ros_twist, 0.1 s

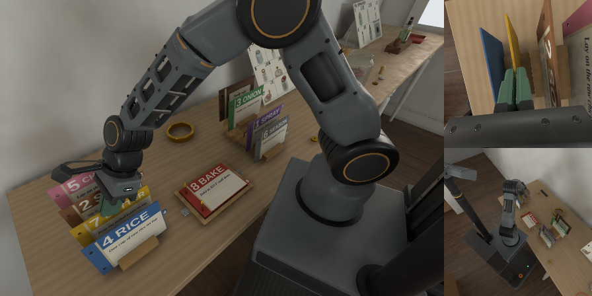R 495 280 1001, 17 48 -86, 94 -33 0, 2. Base. Camera 134 418 1445, 35 -65 -67, -89 -46 -1

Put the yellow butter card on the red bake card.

twist: {linear: {x: 0.001, y: 0.000, z: 0.040}, angular: {x: 0.00, y: 0.00, z: 0.00}}
gripper: {position: 0.000}
cmd_vel: {linear: {x: 0.000, y: 0.000}, angular: {z: 0.00}}
